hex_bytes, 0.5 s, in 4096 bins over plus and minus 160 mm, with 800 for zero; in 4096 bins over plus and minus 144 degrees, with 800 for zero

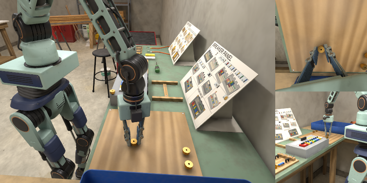R -9 459 410, 0 100 0, 98 0 22, 24. Base. Camera 486, 1 53 85, 100 -1 0

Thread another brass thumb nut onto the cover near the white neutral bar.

82381569B8008007E3E54800800800
